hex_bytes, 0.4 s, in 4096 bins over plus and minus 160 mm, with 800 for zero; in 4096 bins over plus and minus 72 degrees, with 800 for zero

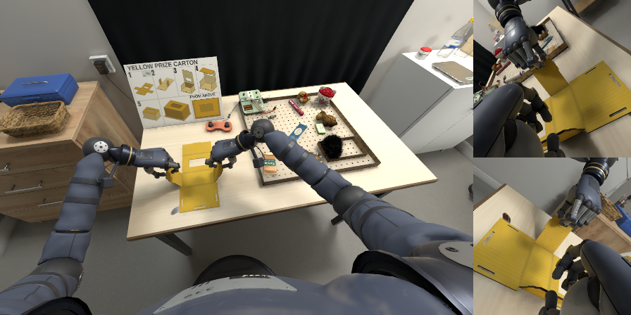R -63 564 358, -20 98 -1, -98 -20 -7, 7, tips 18 32 104, 18 65 107, 6 43 74, -10 40 66, -21 39 60. L -243 564 329, 19 98 5, -95 20 -24, 7, tips 17 -32 104, 18 -65 107, 6 -44 74, -10 -40 66, -22 -39 60. Head -7 54. Camera 1390, 0 81 58, 100 0 0

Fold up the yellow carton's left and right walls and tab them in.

81D93C7DA7F180A804E857FC7DF81A8008008008008008008008008008008008008196C07D480C7FF7FFE77802815809800800800800800800800800800800800800800800
